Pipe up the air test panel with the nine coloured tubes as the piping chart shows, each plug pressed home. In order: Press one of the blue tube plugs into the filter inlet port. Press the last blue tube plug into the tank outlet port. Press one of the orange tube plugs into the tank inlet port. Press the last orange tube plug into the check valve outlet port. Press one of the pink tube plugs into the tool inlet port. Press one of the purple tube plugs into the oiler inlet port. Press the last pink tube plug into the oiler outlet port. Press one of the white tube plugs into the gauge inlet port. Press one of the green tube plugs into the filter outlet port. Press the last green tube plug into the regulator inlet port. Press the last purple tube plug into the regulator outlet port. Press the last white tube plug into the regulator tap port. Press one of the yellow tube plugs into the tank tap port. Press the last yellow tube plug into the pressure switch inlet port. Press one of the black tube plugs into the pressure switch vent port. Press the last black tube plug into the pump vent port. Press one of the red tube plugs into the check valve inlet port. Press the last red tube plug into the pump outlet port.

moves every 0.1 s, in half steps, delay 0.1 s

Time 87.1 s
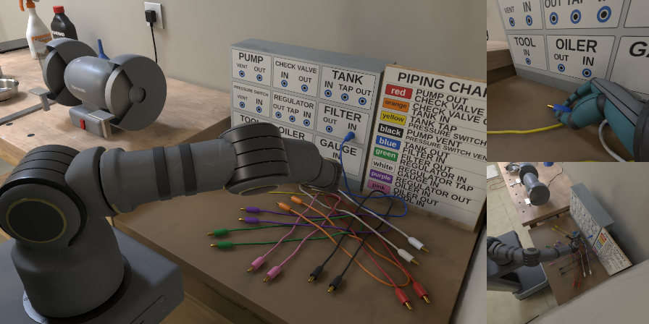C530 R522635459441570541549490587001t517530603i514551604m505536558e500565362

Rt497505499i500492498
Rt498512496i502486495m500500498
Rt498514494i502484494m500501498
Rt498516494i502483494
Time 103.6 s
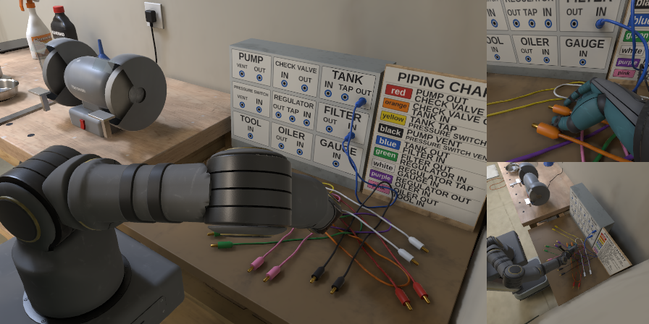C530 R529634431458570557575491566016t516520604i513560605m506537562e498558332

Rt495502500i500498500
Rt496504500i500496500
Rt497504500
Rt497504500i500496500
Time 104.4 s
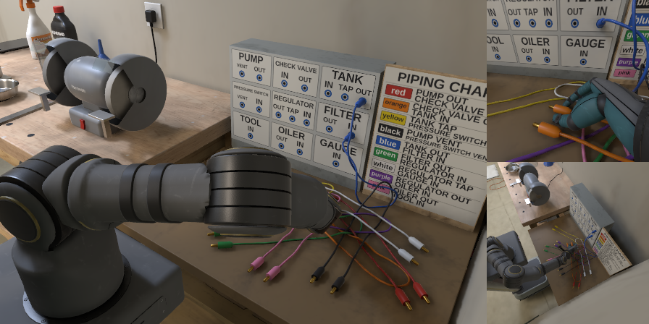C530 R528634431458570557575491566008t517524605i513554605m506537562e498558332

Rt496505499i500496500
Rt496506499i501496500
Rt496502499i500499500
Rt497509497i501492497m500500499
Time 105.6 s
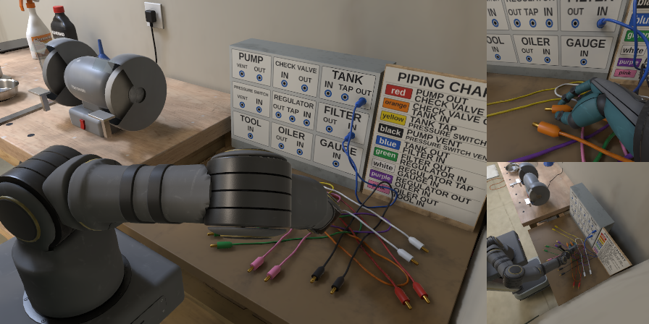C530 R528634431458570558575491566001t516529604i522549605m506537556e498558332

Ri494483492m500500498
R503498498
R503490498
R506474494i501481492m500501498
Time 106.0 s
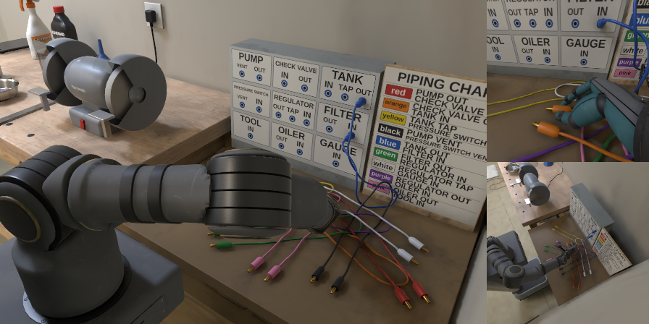C530 R528634431459571557575491566002t515530604i515550605m506537554e498558332

R508454490t500516494i502484493e489454502
R509430485500504500500t501510497i502490497e480434494
R509410480500510500500t500508498i501491497e468420487
R504388476500520500500
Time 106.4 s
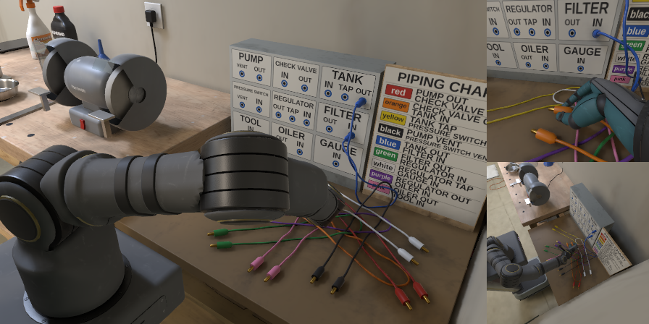C530 R530626429459571558576491565003t513529604i513550605m506538552e495549331

R500374474498528501500i501491497
R495364482497536502500t501512496i502490496
R496362493497544502500t501514495i502488495
R502370511497554502500t502516494i503486495
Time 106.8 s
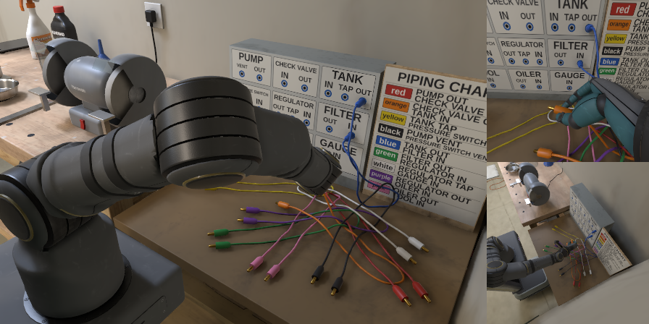C530 R530604425470571563586492551003t513529604i513550605m506538552e483532326

R508382528496562505500t502517493i503484494
R513400546496568505500t502519493i503482493
R513416558496574505500t502519492i502481492
R511436562498578504500
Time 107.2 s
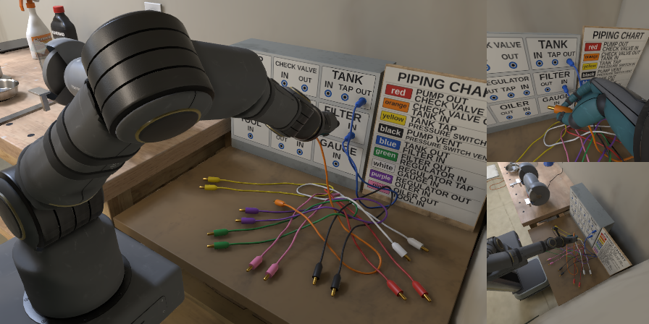C530 R532585430492572568598495517002t513530604i514550605m506538552e477524329

R507452560498580504500
R502472556499580506500
R499486550499576506500t505518493i500480491
R500496545499568506500
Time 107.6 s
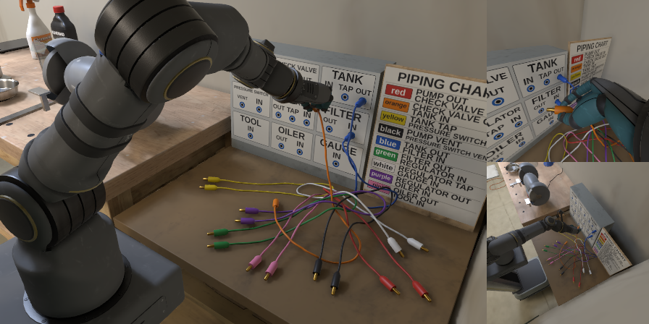C530 R534577440521573565596498471001t510531603i517550605m506538552e478520346

R505500542499558503500
R513504539498540501500t506519492i503481492
R518504536498526501500
R518504529
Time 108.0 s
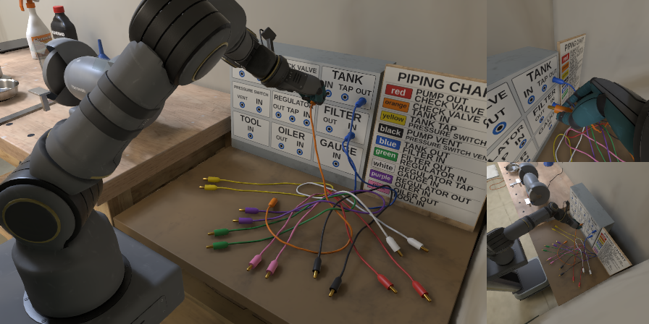C530 R536577446538574555582500443001t513530604i520549605m506538552e481525361

R516500521t506519492i494481490
R510500512t509518493i492481490
Rt511513495i493484492
Rt509508498i497491497
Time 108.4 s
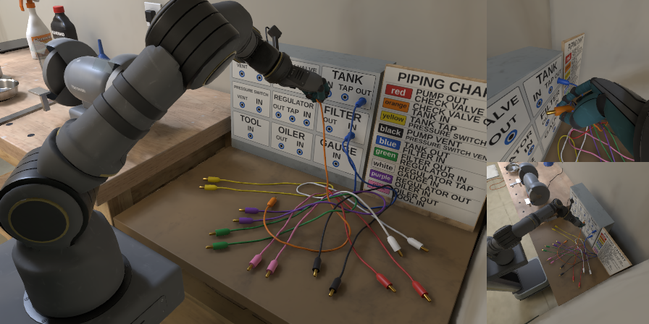C530 R538578450540575553580500440000t510531603i516548605m506538552e482527364

Rt507508497i499494498
Rt504510497i500494498
Rt501509497
Rt499508498
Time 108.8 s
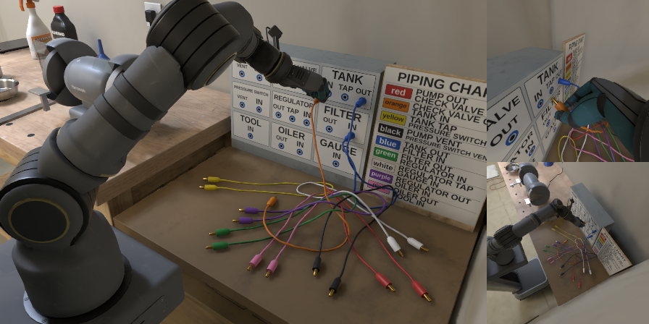C530 R538578450540575553580500440002t517530604i513550605m506538552e482527364

hold
hold
hold
hold
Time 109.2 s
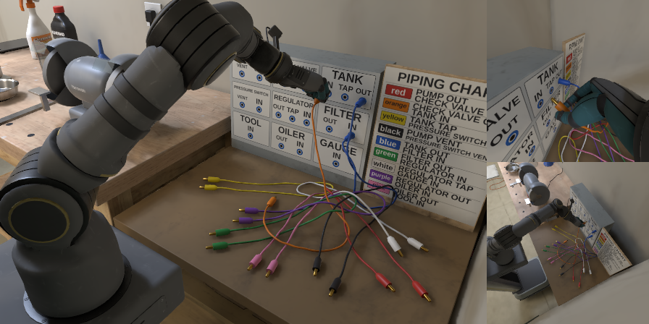C530 R538578450540575553580500440002t516530604i513550605m506538552e482527364

hold
hold
hold
hold
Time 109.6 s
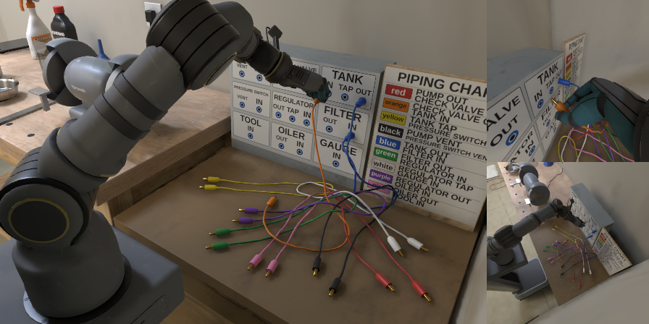C530 R538578450540575553580500440002t515530604i513550605m506538552e482527364

hold
R496502498e504502495
R491506494e503502493
R480522494501500497500
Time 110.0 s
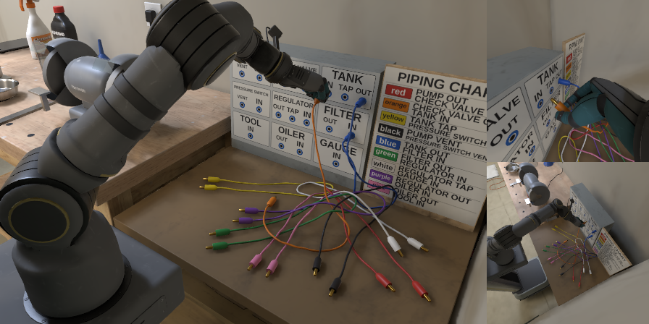C530 R538578450540575553580500440002t515530604i513550605m506538552e483527364

R470544498
R460574511500500496500t499508497i501492497
R453598523498500494500
R448618533497500492500
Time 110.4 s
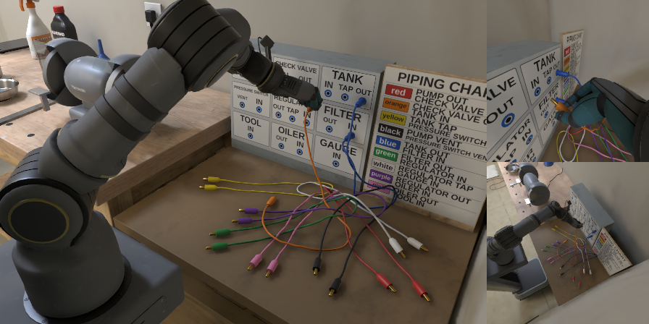C530 R533586450542574554580498440002t515530604i513550605m506538552e484529367

R446626539497500492500e520566573
R448632538499500491500
R453632537499500491500
R460624530500500493500
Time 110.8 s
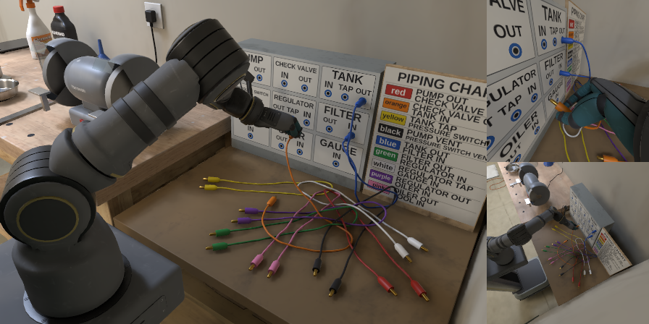C530 R524607456545572553580494440002t514530604i513550605m506538552e486541379

R469610526498500494500
R480590517t500510497i501490497
R488572510t500508498i501492498
R495552503e501538516
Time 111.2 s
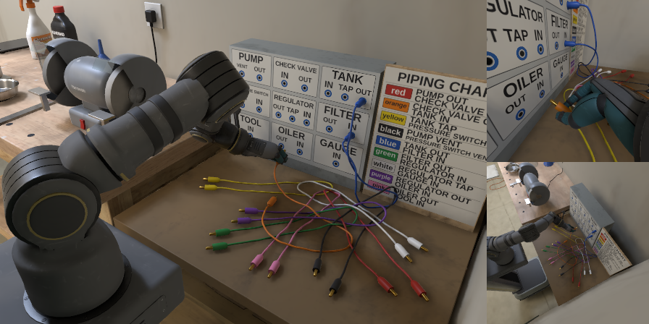C530 R519626461548571552579490440002t514530604i513550605m506538552e485552388

R500540500e504534510
R502528499
R502518499
R500510500
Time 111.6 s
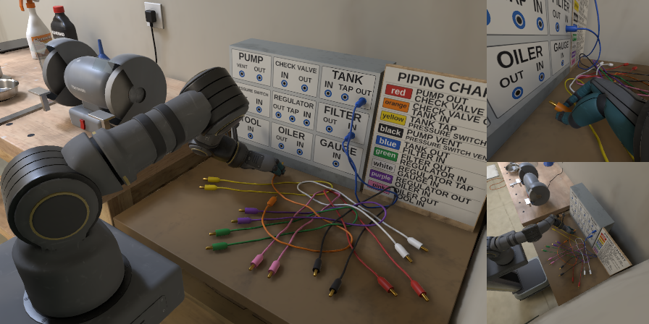C530 R519633461548571552579490440002t514530604i513550605m506538552e486557390

R500504500502500499500
hold
Rt500505498i501495498
hold
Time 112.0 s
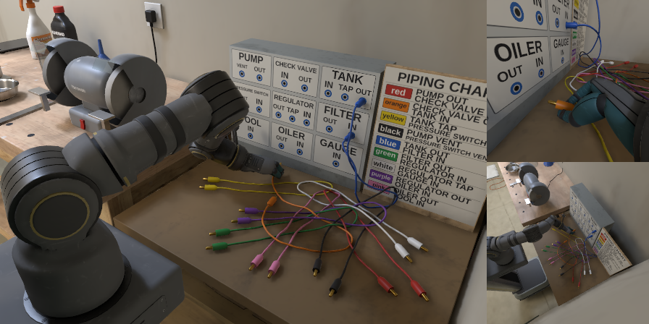C530 R519634461548570553579491440000t514535603i514545604m506538552e485557390

hold
hold
hold
Rt499502499i500498499m500500501
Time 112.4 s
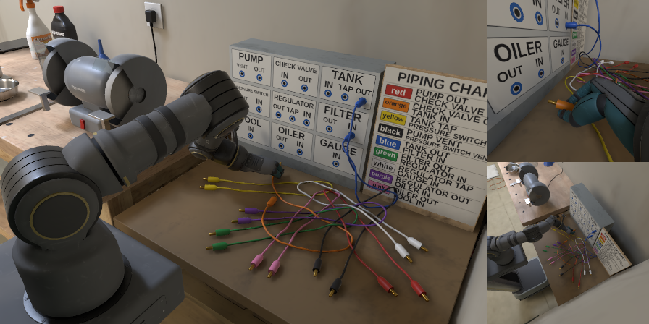C530 R519634461548570553579490440000t514535603i514544604m506538552e485557390

Rt499495501i499505501m500499504
Rt499487502i499512502m500499507
Rt500485502i499514502
Rt500487501
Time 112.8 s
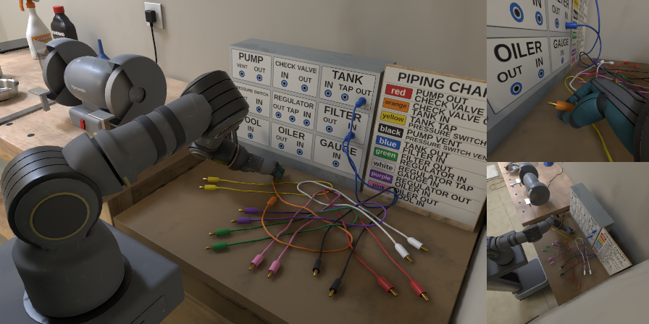C530 R519634461548570553579490440003t513529604i513552605m506537557e485557390

Rt499490500m500500502
Rt498493500m500500502
Rt498494500
Rm500500502
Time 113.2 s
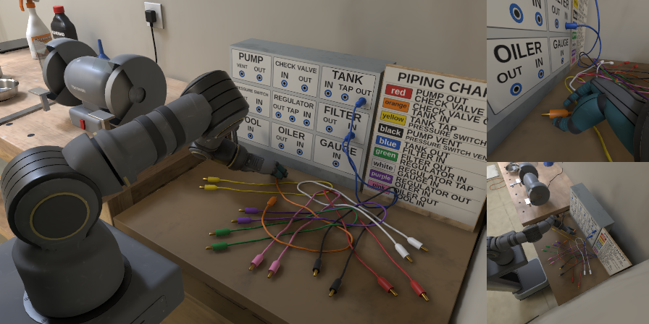C530 R519633461548570553579491440017t514519604i513559606m506537560e485557390

Rt498496500
R499498498
R496490493t497498500
R491478486
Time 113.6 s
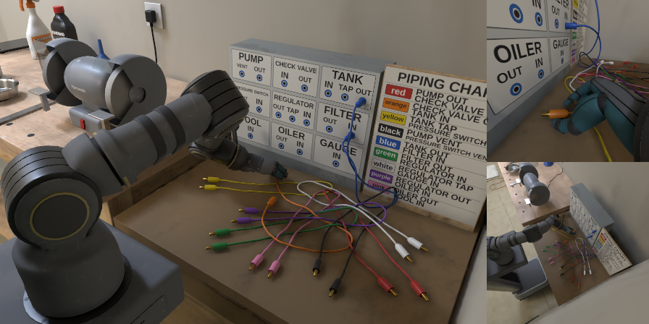C530 R518633461548570553579491440020t513516604i513559606m506537562e486557390

R484462479t499501501
R474446467t501503501
R460438452t501503500
R448436440
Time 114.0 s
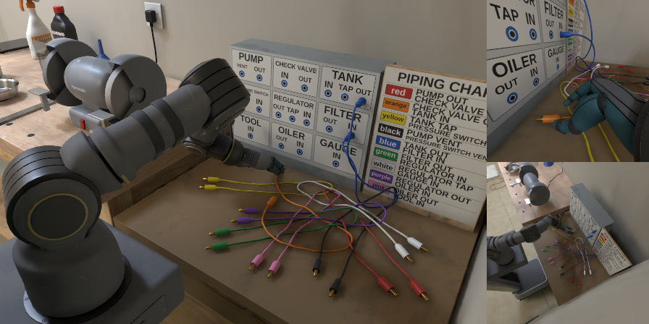C530 R514625456548570553580491440018t512518605i513559606m506537562e486549386

R442440435
R445452440e494448464
R457466451e496464472
R471480469
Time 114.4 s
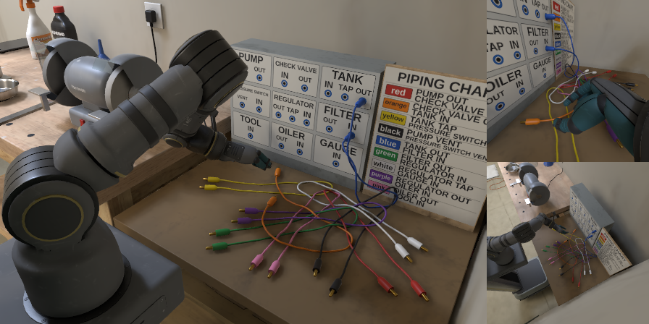C530 R506617446548570553580491440017t512519604i513559606m506537562e485540380

R485488484
hold
hold
hold
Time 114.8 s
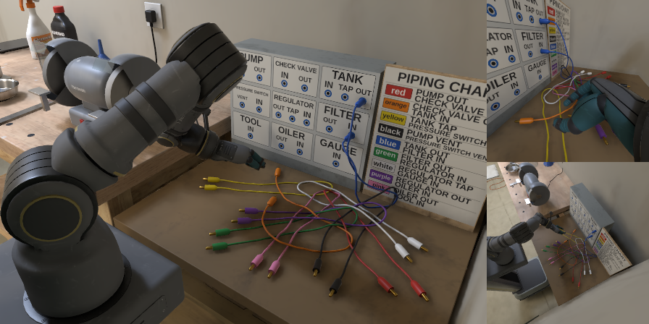C530 R503615443548570553579491440017t512519604i513559606m506537562e485538378

R510508508498492501500
R522518517500480500500
R541532531500464500500
R554544541500452500500
R561550551500446500500
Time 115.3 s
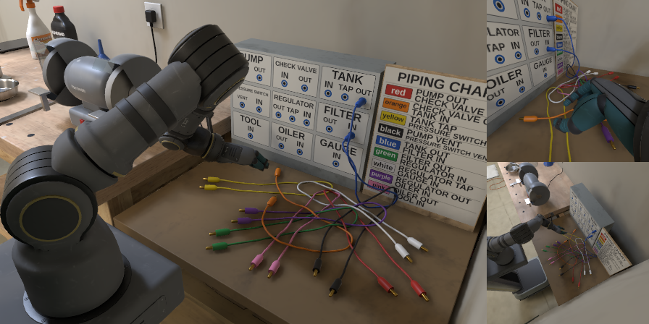C530 R507619447541570558586490451017t512519604i513560606m506537562e486539377

R560554554500446500500
R551554555500458500500e526544496
R539552551500474500500
R525544543500486500500
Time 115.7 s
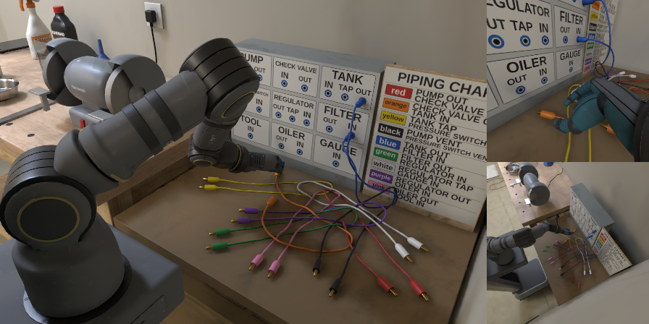C530 R516628457524571567597490476017t512519604i513560606m506537562e490545376

R514536534
R507526522
R505518511
R502512506
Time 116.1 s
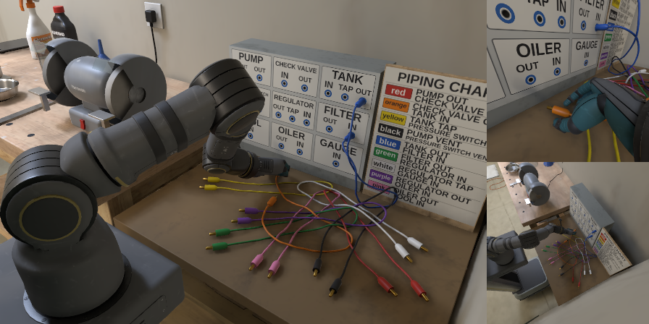C530 R518633462521570568598490480016t514520604i513560606m506537562e491550379

hold
Rt496499501
Rt495498501
Rt494497501
Rt495500500i500496499
Rt496503500i500493499
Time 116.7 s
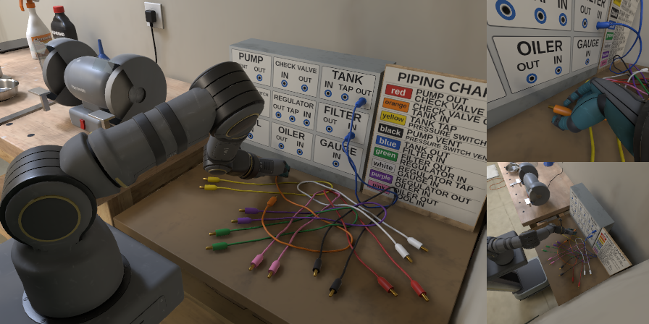C530 R518634462521570568598490480015t516521604i513559606m506537562e491551379

Rt496504500i500494500
Ri500496500
Rt496504500i500496500
Ri500495500
